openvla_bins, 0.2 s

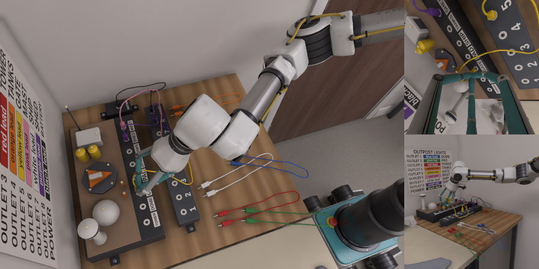R -157 130 738, -55 55 63, 63 77 -12, 0, tips 0 -5 199, 4 3 199, -5 3 199. Base. Camera 802, 5 -51 -86

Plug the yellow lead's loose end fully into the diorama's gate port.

129 130 132 128 128 128 0 128 130 127 127 128 127 129 127 127 128 128 128
